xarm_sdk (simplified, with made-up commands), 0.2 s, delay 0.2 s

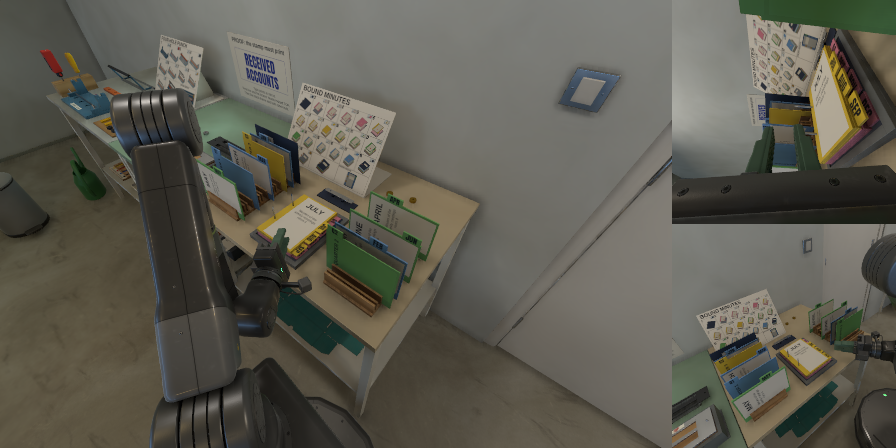R 344 -312 910, 63 -77 -5, -16 -7 -99, 21. Base. Head -44 45. Camera -110 -58 1463, 50 -49 -71, -70 -72 0
arm.set_servo_cartesian([343.7, -311.7, 909.7, -92.8, -9.5, -140.3])
arm.set_gripper_position(165)
base.move(0.0, 0.0, 0.0)
head.move(-44.3, 45.1)

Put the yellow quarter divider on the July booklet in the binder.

arm.set_servo_cartesian([413.0, -328.8, 987.4, -91.6, -31.2, -122.3])
arm.set_gripper_position(142)
